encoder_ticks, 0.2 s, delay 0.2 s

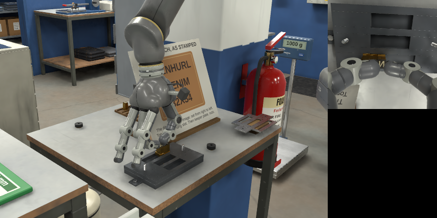R joints 5 38 -3 112 -2 45 -81, 523 -37 47, -12 9 -99, 58 81 0, 4, tips 0 -16 158, 30 107 170, 0 12 161, -30 107 170. Torso joints 791. Base. Camera 418 760 446, 11 -93 -35, -99 -12 1
2100,2476,2015,3322,2024,2558,1128,4,0,-16,158,30,107,170,0,12,161,-30,107,170,791,0,0,2048

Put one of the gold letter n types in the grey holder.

2118,2501,2022,3284,2013,2618,1097,0,0,-13,157,30,107,170,0,8,158,-30,108,170,791,0,0,2048
